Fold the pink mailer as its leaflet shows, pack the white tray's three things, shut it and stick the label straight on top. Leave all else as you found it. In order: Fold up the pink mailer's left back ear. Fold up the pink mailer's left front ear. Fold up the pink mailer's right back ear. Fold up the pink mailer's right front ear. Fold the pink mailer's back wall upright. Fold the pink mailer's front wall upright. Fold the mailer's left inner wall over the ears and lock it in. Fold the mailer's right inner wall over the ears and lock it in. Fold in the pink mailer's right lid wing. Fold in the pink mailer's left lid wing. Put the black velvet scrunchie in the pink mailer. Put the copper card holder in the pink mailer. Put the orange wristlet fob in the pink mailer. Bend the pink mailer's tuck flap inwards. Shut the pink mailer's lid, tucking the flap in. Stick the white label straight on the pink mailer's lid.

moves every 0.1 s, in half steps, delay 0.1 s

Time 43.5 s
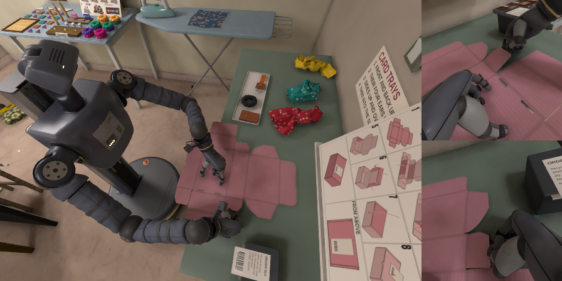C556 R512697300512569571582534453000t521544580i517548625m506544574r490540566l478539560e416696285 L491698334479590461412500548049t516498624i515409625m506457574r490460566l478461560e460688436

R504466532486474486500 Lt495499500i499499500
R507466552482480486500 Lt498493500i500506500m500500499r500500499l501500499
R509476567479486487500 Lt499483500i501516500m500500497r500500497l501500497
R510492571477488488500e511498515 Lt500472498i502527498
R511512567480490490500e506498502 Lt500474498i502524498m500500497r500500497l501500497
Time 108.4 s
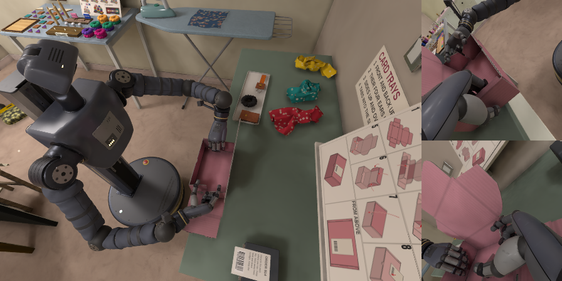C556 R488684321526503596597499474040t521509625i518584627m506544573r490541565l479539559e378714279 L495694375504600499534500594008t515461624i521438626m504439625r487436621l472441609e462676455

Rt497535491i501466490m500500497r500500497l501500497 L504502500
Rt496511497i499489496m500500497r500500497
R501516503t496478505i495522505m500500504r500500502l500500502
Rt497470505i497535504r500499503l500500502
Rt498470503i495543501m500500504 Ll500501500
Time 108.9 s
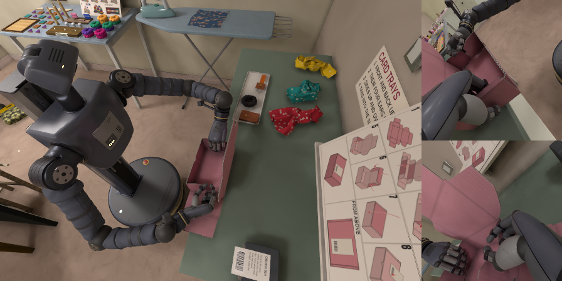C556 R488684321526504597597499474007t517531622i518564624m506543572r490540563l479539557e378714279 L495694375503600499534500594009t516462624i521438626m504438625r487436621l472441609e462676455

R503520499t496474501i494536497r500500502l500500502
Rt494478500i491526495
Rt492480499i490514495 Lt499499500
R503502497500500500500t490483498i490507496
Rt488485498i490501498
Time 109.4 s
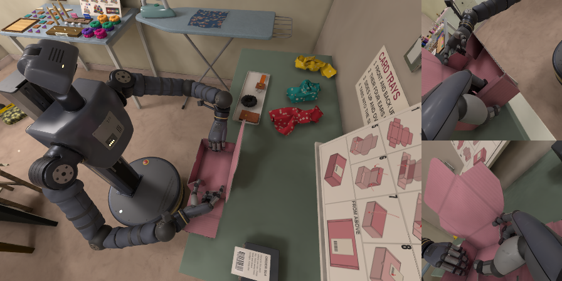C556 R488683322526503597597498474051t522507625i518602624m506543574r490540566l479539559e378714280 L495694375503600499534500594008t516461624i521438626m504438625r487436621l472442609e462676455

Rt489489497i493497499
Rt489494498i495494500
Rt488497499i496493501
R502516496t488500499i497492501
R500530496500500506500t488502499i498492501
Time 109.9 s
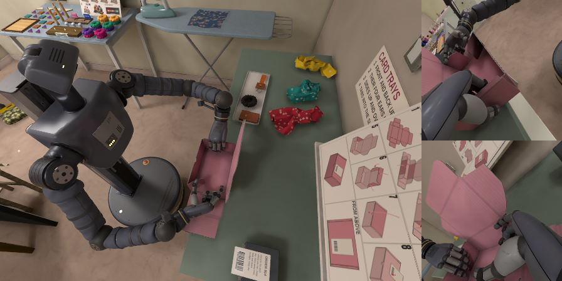C556 R489682322526503596596497474057t518498624i512597624m506543574r490540566l479539559e379714280 L495694375503600499534500594008t515461624i521438626m504438625r487436621l472442609e462676455

R500544494501500509500t488503499i499492501
R502544494t486503499i498494501
Rt483502499i496497500
Rt481500498
Rt480499498i494501499
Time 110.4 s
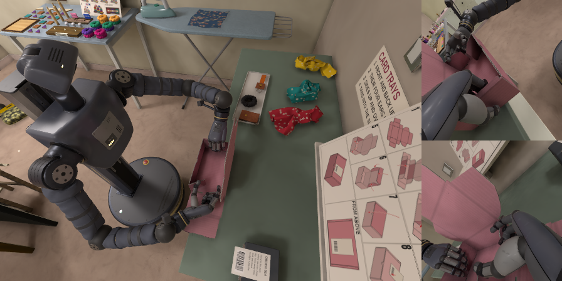C556 R489684321527502596596499473043t521506624i518585626m506543574r490540566l479539559e378714280 L495694375504600499534500594008t515461624i521437626m504438625r487436621l472442609e462676455

hold
Rt480496498i493502499
Rt479496497 L503502497500498500500t501488495i499508497m500504498r500501500
Rt478496497i492503498 L503504497500496500500t503473487i499517494m501508497r500503499
Rt478496497 L503504497500494500500t506461476i499524489m501512495r501505498
Rt477496497i491503498 L503502497501492503500t506461475i499524489r501505499
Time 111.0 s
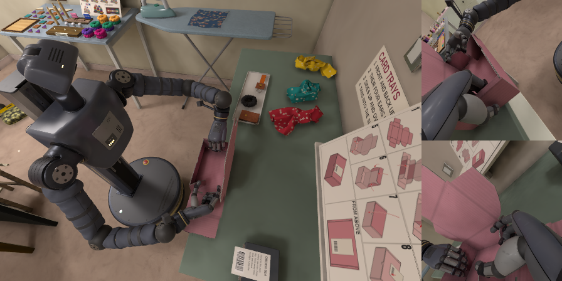C556 R489684321527502596596499473042t519508624i517585626m506543574r490540566l479539559e378714280 L495694375504600499532500595004t515458623i521439625m504440625r487437621l472442609e462676455

L504504495501492503500i500524489m500512495
Rt477496496i491504498 L505504493500492500500i502524489l501503499
Rt477496496 L505504493500492500500r500504499
L505506493500492500500t508462475
R505536498t501500501 L504508495502494501500
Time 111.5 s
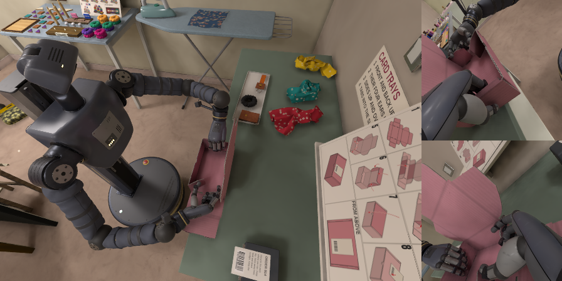C556 R488684321526503596596497474044t502506622i516586625m506543574r490540566l479539559e378714280 L495694375504600499525500597003t515458623i522440625m503440625r488440621l472441609e461677456

Rt515501504i490503499 L503512497i497521490m501511495
R505534498504500512500t518501504 L503516497501498503500
Rt514501502i489502499 L506518496
Rt509501500i489501498 L506520496
Rt506501500
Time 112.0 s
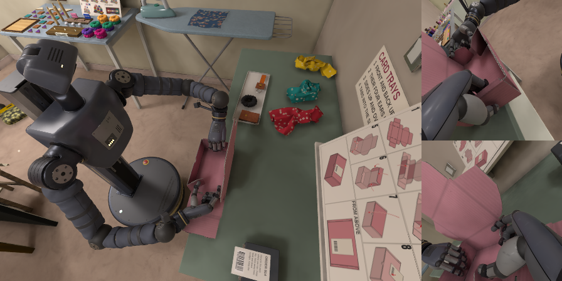C556 R488684321527504596596495474046t514506625i516589626m506543574r490540566l479539559e378714280 L495694375504600499523500597003t515458623i522441625m503441624r488440621l473441609e461677457

Rt500500499i489499498
Rt497499500
Ri489499498m499501501
hold
Ri488498498 L504520495506498500500
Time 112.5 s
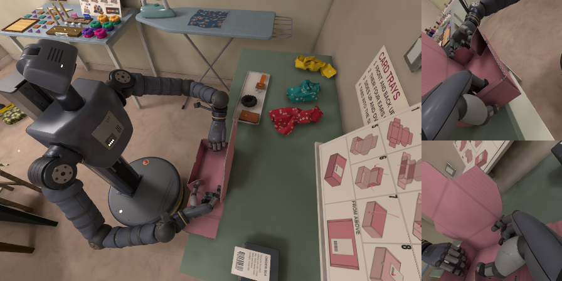C556 R488684321527504596596495474045t516507624i516589626m506544574r490540566l479539559e378714280 L495694375504600499523500597003t515458623i522441625m504441624r488440621l473441609e461677457

Rt498500500 L505520493513498501500
L505522493515498500500
Rt499500500m500499500 L503522493513498499500
L503522493513498501500i497520492m501510496r500504499l499502500
Rt501500500i489498497 L503522493514500502500
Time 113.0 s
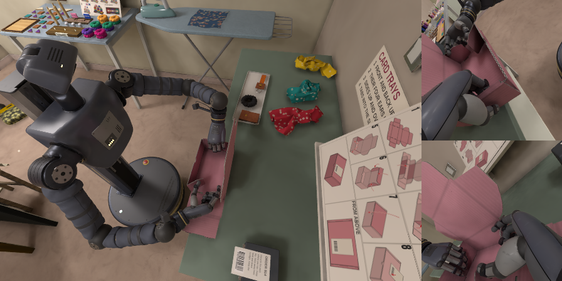C556 R488684321527504596596495474045t514507624i515588626m505544575r490540566l479539559e378714280 L495694375507600507522492597003t515459623i522442624m504441624r488441620l473442609e463675455

Rm501500500 L505524493515500500500t507460475i499521491l500502500
L506524492515498500500l501500500
L505524493515498500500
L502524494513500501500
Ri489499499
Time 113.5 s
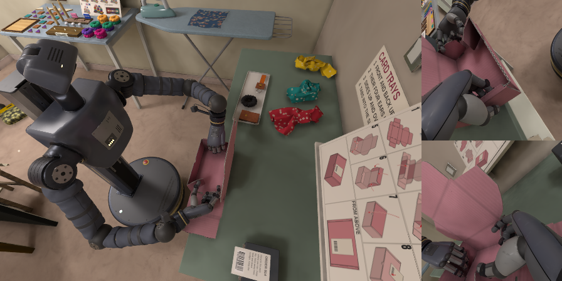C556 R488684321526504596596495474044t515507624i515587625m506543574r490540566l479539559e378714280 L495694374509598518521481596003t516460624i525443624m504442623r488442620l473443609e465673451

hold
Ri489499499m500500499
Ri489499498
R506534496505500519500t500497500i489502498 Lt505461478i495517492m500507497l500501500
R506528500508504529500 L503518499496500505500t504468484i495513495m500505498r500501500
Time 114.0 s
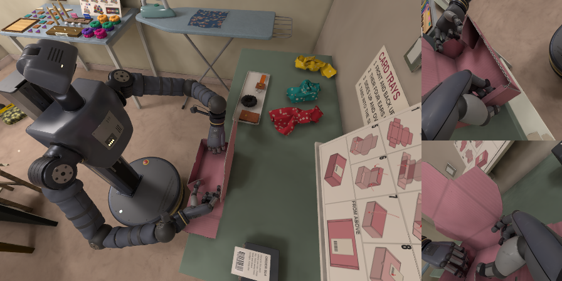C556 R488684321527504596596495474044t515507624i515587626m506544574r490540566l479539559e378714280 L495694374509598520521479596003t516461624i525443624m504442623r488443620l473443609e465672450

R506524502510510539500t500494500i488506498m500500501 L503514499489500506500t502475489i496509496m500503499r500500501l499500500
R505522504510512543500t500495500 L504510500487502505500t502483494i499505498m500501500r500499501l500499500
R505520504510510543500t500494500i487509497 L504506500487502505500t502488496i500503499m500500501
R504522502509508536500 L505504498490500504500t502491497i500502499r500501500
R502526501508506529500t500495500i487510496 L505504498492500503500t501493498i500502500
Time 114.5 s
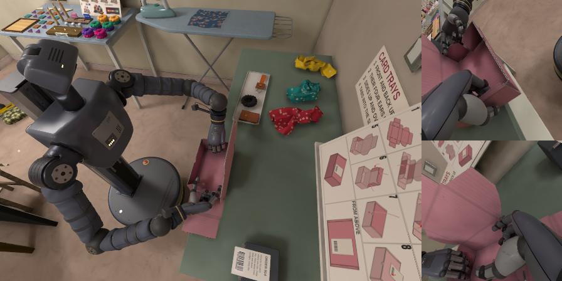C556 R489681322533505594593517467053t515500625i515592626m506544574r490540566l479539559e379712276 L494694374506599510522489597005t515461624i521441624m504441624r488441621l473442609e463675453

R500530500505504519500t500497500i487510495 Lt501494499i500501500m500500499
R498536499501502507500i487509495 Lt501495499l499500500
R497540497498500495500
R499544497494500489500t500501500i496503498 Lt501496498
R502544496495502491500t500504501i500497501m500500498r500500498l500500499 Li500501500m500500501r500501500
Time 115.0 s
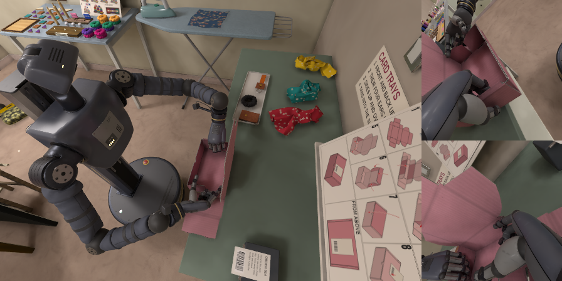C556 R488681323536507593592516464061t515495625i514599625m506544574r490540566l479539559e378712276 L495694374505600506522493597006t515462625i521441625m504440624r488441622l472442609e463675454

R504540495499502497500i500497501m500500497r500500497l500500498
R506534496500500500500m500500497 Lt500496499
R505534498499500497500t496502500m500500497r500501498l500501498
R503534497498500495500
R503534499497500497500r500501498 Lt500496499m500499500
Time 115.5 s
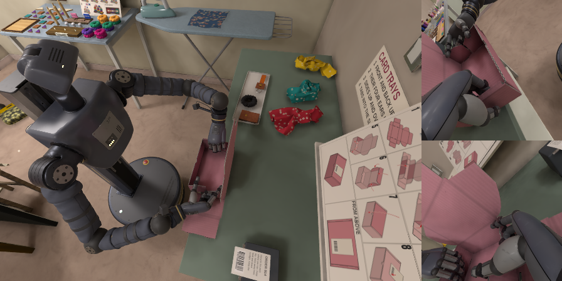C556 R489684322537507593593502463055t523499626i520595627m506544571r490540563l479539557e375713277 L495694374505600506522493597007t515463624i521441625m504440625r488441622l472442609e463675454

R503534499500500500500 Ll501500500
hold
hold
L503506497504500502500
L504508495506500500500t501493498i500502499m500501500r500502499
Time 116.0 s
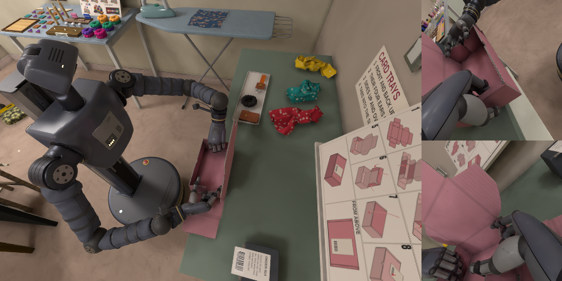C556 R489685322538507592593498463053t527502626i520595627m506544570r490541561l478540556e375713277 L494694374505600506522493597008t515462624i521441625m504439625r488441622l473442609e463675454

L504508495507500499500t502488496i500505498m500503499
L504510495507500499500t502486495i500505498
L504510495507500499500l500501500
L504510495509500499500
L504512495509500499500
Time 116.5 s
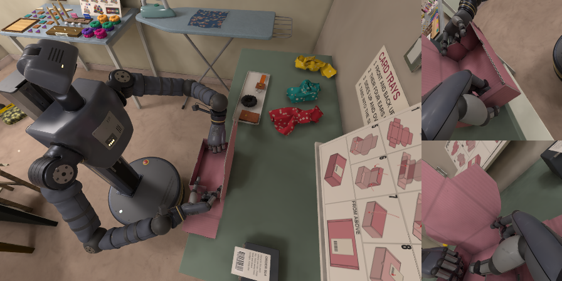C556 R489685322538507592593498463053t527502626i520595627m506544570r490541561l478540556e375713277 L495694374507599512522487597005t515461624i522442625m504441625r487442621l473442609e464674453

L504514495509500499500
L504516495509500499500
L504516495
L504516495504500502500
hold
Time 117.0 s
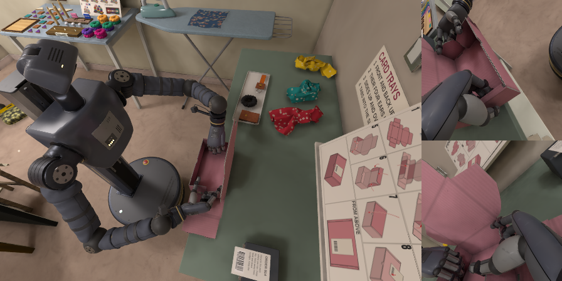C556 R489685322537507592593498463052t527502626i520595627m506544570r490541561l478540556e375713277 L495695374509598518522480596005t515462624i522442624m504441624r487442621l473443609e465673451

hold
L504514500497498503500t502483494i499505499
L505512504490498504500t502484495
L506510507485500505500t501495499i500502500
L508510507485500505500t500501500i500500499m500500499r500501500
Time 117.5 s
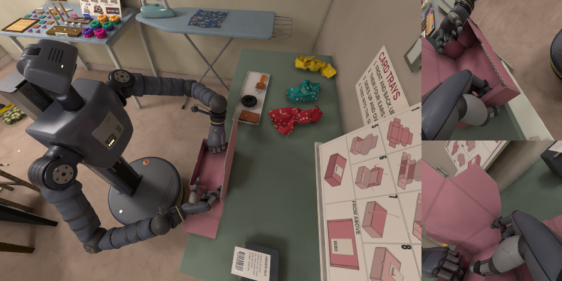C556 R489685322538507592593498463052t527502626i520595627m506544570r490541561l478540556e375713277 L494695374508599515521484596005t515461624i521442625m504441624r487442621l473443609e464674452

L507508505490500504500t500503500i500499499m500499500r500499500l500498500
L506506502492500503500t500501500i500502499m500501500r500501499l500501500
L506498500495500502500t500501500i501500500m500499500r500500499l500499500
L505486498497500503500t500504500i501497500m500496500r500496500l500497500
L505466498495498502500t500508500i500493500m500493500r500493500l500490500
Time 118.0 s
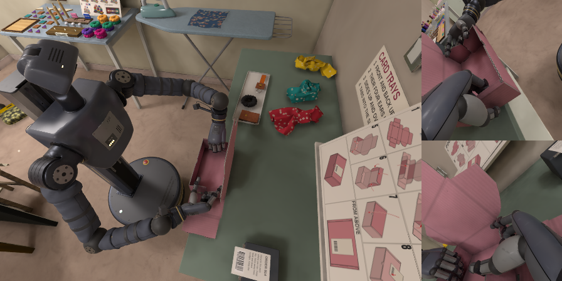C556 R489685322537507592593498463052t527502626i520595627m506544569r490541561l478540556e375713277 L495695374505600505523494597008t515463624i522440624m504440625r487440621l473442610e462676455

L503448497495498502500t500506500i499493500m500496500l500492500
L504438502495500502500t500506500i499493500m500497500r500496500l500493500
L505442504495500502500i499495500m500499500r500499500
L507470514497500501500i499499501m500499500
L509498519i500504501m500500501
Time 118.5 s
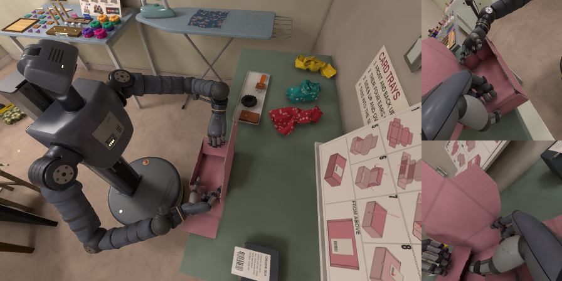C556 R489685322537507592593498463052t527502626i520594627m506544569r490541561l478540556e375713277 L495681375503600500522499598026t514472624i521429625m504432625r487433621l473431610e465671454

L508518512t501500500m500502500
L506528502t501492498i500503499
L504530500t502483496i500508498m500504499
Lt502479493i500510497m500505498
Lt502481494r500503500l499503500
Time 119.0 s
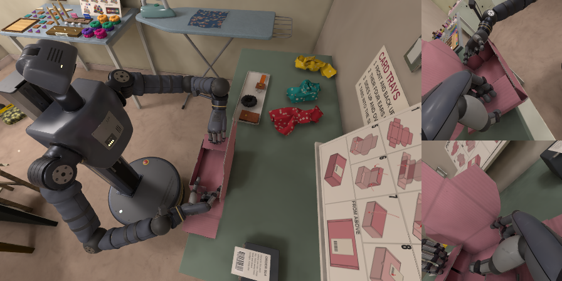C556 R488685322537507592593498463051t527503626i520595627m506544569r490541561l478540556e375713277 L495680377504600498522502598022t515469623i521430625m504434625r487433621l473431610e464671456

Lt502484495i500510498m500501499
L505524498t502487496
L505504498t501488497i500509499m500499501
L506482500t501489497m500499501
L507460514t501497499i500502500m500498501
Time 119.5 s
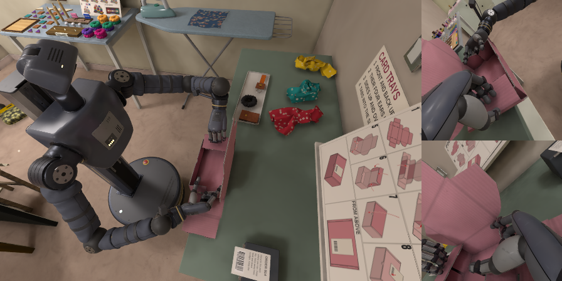C556 R489685322537507592593498463051t527503626i520595627m506544569r490541561l478540556e375713277 L495680378503600499522501598013t515463622i521433624m504437623r487436621l472434610e464671456

R502530501 L509450530t499515503i500497501m500497501r500497500l500498500
L514452540t499515504
L513472527i500498501
L508494507
hold
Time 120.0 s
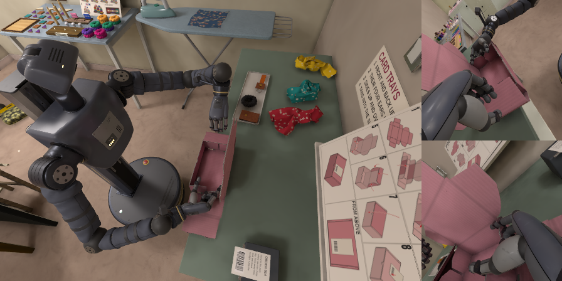C556 R489685322538507592593498462051t527503626i520594628m506544569r490541561l478540556e375713277 L497668385504600499522500598023t515471624i521434625m504434625r487433621l472432610e465665458

R503504497500500500500
L503502497
Rl501500499
hold
R500512500
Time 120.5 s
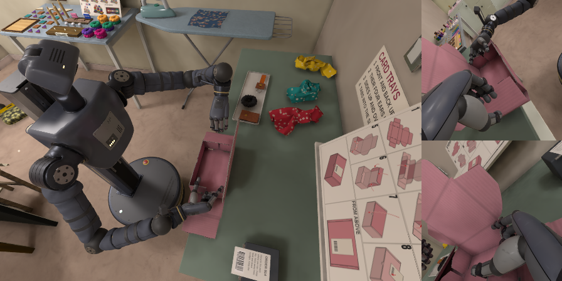C556 R489684322538507592593497462055t522500626i517595627m506544569r490541561l479540556e375713277 L498668385503600500522500598024t515472625i521433625m504434625r487433621l472432610e465665458

L503502499
L504496506
L506488518
L506488518
hold
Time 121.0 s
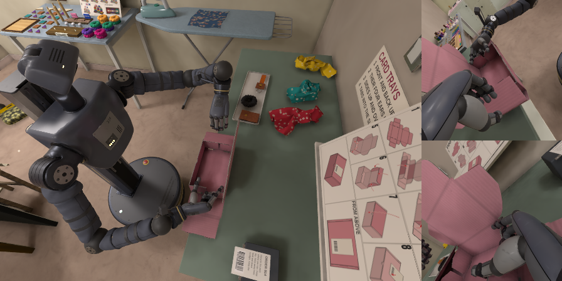C556 R489684322538507592593497463055t522500626i517596627m506544569r491541561l479540556e375713277 L498667387503600500522500597024t515472625i521433625m504434625r487433621l472432610e465664459

hold
hold
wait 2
L503504497
hold
hold
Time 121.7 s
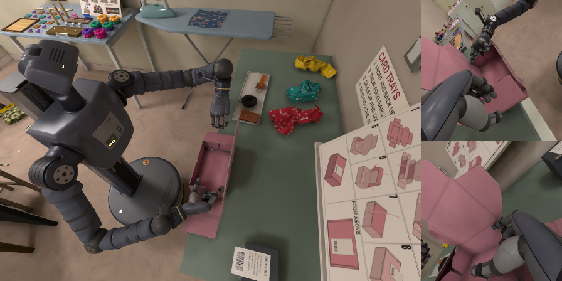C556 R489684322538507592593497463055t522500626i517596627m506544569r491541561l479540556e375713277 L498666388503600500522500598024t515472625i521433625m504434625r487433621l472432610e465663459

hold
Lt500501500
Lt500506501i501492502m500496501r500502499
Lt500519502i502479503m501485503r501515490l502507498
Lt500531500i502471501m502471502r502525473l505522485
Lt500532497i502474497m502467499r503523455l507528467
Lt500522496i501482496m502475497r502511459l505520459
Lr501502478l501506470
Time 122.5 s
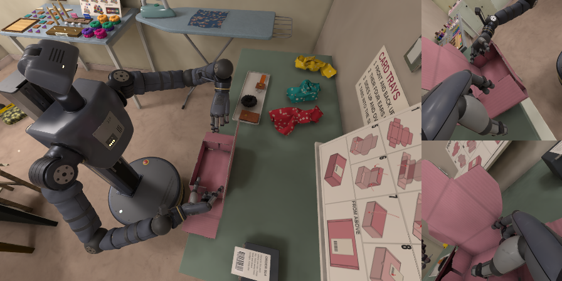C556 R489684322538507592593497463055t522500626i517596627m506544569r491541561l479540556e375713277 L498667388503600500522500598082t515501625i523403627m505406628r489459592l478455593e465664459

Ll500501486
Lm500499500r500500498
Lr500499496l500500496
Lr500500498l500500498
Lr500500498l500500498
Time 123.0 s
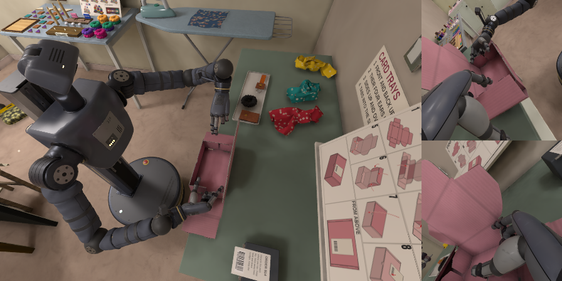C556 R489684322538507592593497463055t522500626i517596627m506544569r491541561l479540556e375713277 L498667388503600500522500598096t515512623i523396625m506393625r490460568l479462562e465664459

Lr500500499l500499499
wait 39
R500514500 L501512498490500503500t500498501i500501500m500503500
L502522496481498505500t500495502i500503500m500504500
R500516500 L502526496478498506500m500505500
R500518500 L502526496479498504500t500489503m500502501l500500499
